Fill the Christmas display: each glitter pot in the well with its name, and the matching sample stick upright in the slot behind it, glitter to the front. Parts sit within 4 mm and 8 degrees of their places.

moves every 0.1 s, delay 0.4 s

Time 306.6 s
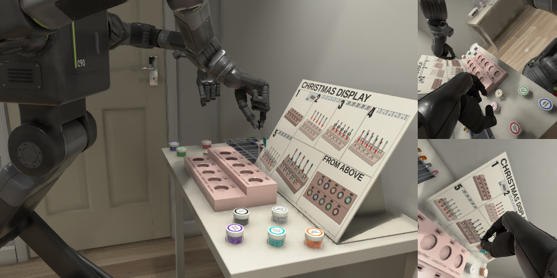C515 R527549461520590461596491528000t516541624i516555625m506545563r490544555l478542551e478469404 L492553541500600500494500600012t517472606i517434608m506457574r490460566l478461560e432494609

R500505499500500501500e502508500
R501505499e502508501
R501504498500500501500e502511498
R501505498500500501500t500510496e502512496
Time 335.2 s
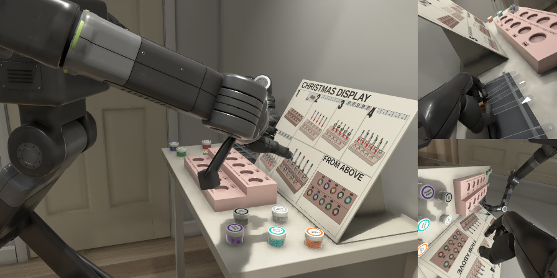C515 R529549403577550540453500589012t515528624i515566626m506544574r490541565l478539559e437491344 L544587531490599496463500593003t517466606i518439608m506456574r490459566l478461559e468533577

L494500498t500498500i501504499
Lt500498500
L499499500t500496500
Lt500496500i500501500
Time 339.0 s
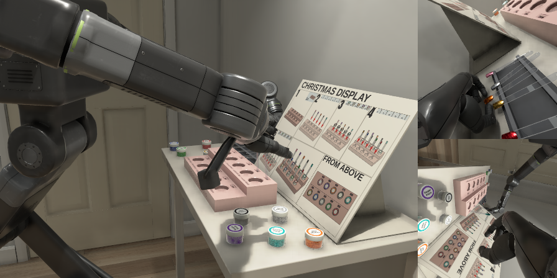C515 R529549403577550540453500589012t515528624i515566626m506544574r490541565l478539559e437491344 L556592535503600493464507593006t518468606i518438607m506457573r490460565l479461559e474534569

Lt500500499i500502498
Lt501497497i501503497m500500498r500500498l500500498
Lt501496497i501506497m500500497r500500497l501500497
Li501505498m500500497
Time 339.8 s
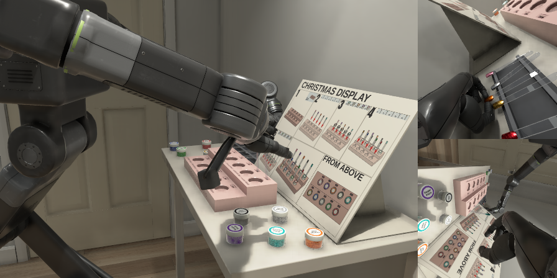C515 R529549403577550540453500588012t515528624i515566626m506544574r490541565l478539559e437491344 L556592535503600493464507593000t518465605i519443607m506457572r490460564l479461558e474534569

L499496500t501494498m500500497l500500498
L499494500
L499492500i501506497m500500497r500499498l500499498
L499492500
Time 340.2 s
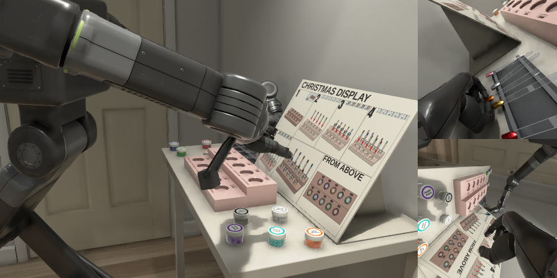C515 R529549403577550540453500588012t515528624i515566626m506544574r490541565l478539559e437491344 L556592535503600493464507593000t517465606i519444607m506457568r490460561l479460555e474534569

L499494501
Lm500499499r499499499l500499499
hold
hold
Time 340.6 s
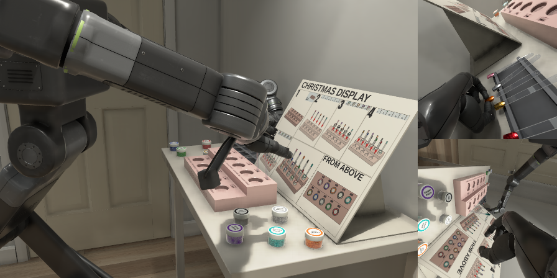C515 R529549403577550540453500588012t515528624i515566626m506544574r490541565l478539559e437491344 L556590535503600494464507593000t518465606i519444608m507457565r490460558l479460552e474533570

L497493499501500498500m500499499r500499499e496497508
L495486498502500494500e490496516
L492477495504500489500
L489470492505500485500
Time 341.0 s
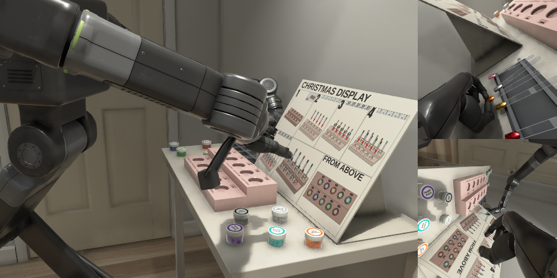C515 R529549403577550540453500589012t515528624i515566626m506544574r490541565l478539559e437491344 L556589535503600494464507593000t518465606i519444608m507456563r490459557l478458551e474533571

L485466487505500482500
L483466483505500481500
L482467478506501480500
L482469476506501481500
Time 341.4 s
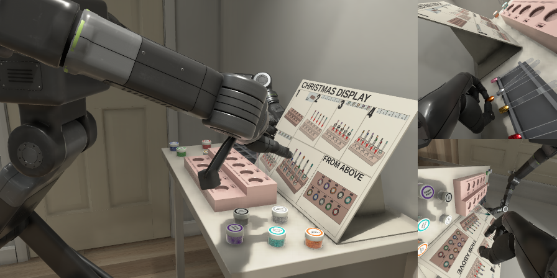C515 R529549403577550540453500588012t515528624i515566626m506544574r490541565l478539559e437491344 L555582534514599498465507593000t518465606i519444608m507455562r490458556l478458551e470531576

L481472474505501481500
L481474473505501481500
L481475472506500481500
L482476471506500481500
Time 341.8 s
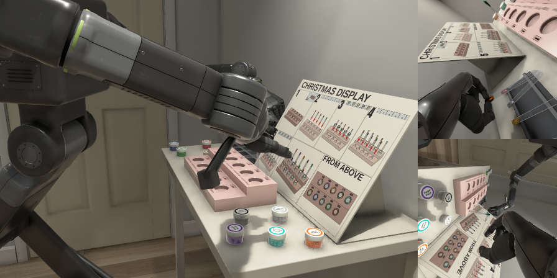C515 R528549403577550540453500588012t515528624i515566626m506544574r490541565l478539559e437491345 L548567525543590507467508594000t518465606i519444608m507455562r490458556l478458551e458528589

L483479470506500481500
L483480468506500480500
L484482467506500480500
L484483467507500480500
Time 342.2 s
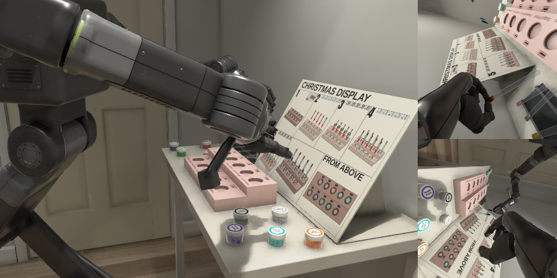C515 R528549403577550540453500588012t515528624i515566626m506544574r490541565l478539559e437491345 L542556514566574514470509595000t518465606i519444608m507455562r490458556l478458551e455531590

L484485466507500480500
L484486466506500481500
L484488465506500481500
L485490465506500480500
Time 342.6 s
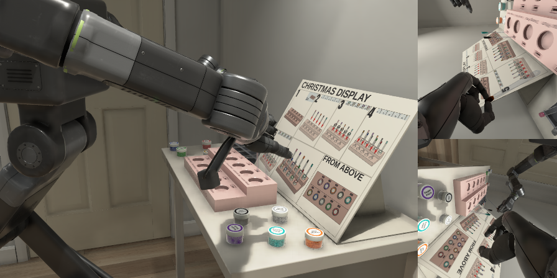C515 R528549403577550540453500588012t515528624i515566626m506544574r490541565l478539559e437491345 L536548500584552519473508596000t518465606i519444608m507455562r490458556l478458551e455542581

L486496467506500480500
L487502469506500482500
L490509475505500485500e488518478
L493514483504500488500
